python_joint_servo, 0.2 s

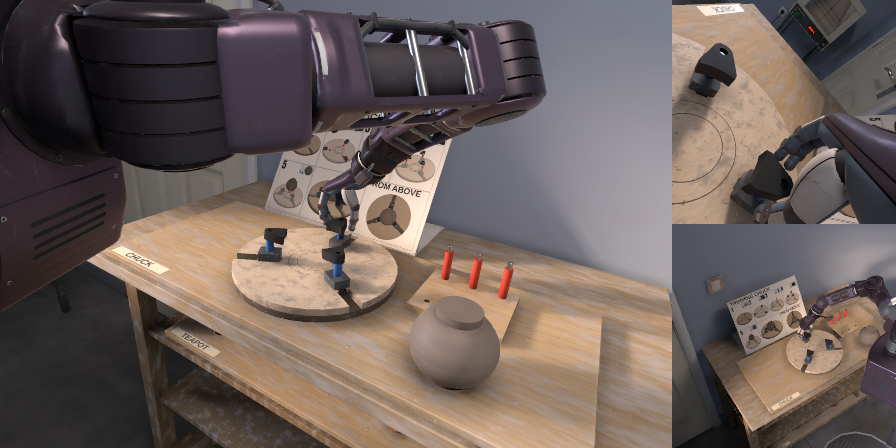R joints 97 51 -122 88 126 -34 -56, 533 -194 931, 7 -4 -100, 38 92 -1, 41, tips 12 11 105, 20 65 106, 6 64 105, -8 35 49, -18 34 45. Torso joints 703. Base. Camera -180 -327 1239, 90 18 -40, 21 -98 5
arm.servo_j([1.685, 0.894, -2.124, 1.529, 2.191, -0.589, -0.974])
arm.gripper.move(0.041)
arm.move_thumb(0.012, 0.011, 0.105)
arm.move_index(0.020, 0.065, 0.106)
arm.move_middle(0.006, 0.064, 0.105)
arm.move_ring(-0.008, 0.035, 0.049)
arm.move_little(-0.018, 0.034, 0.045)
torso.move(0.703)
base.move(0.000, 0.000, 0.000)

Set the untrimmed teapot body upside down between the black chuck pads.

arm.servo_j([1.695, 0.901, -2.126, 1.539, 2.188, -0.593, -0.968])
arm.gripper.move(0.045)
arm.move_thumb(0.012, 0.008, 0.105)
arm.move_index(0.020, 0.070, 0.106)
arm.move_middle(0.006, 0.071, 0.105)
arm.move_ring(-0.008, 0.034, 0.053)
arm.move_little(-0.018, 0.033, 0.048)
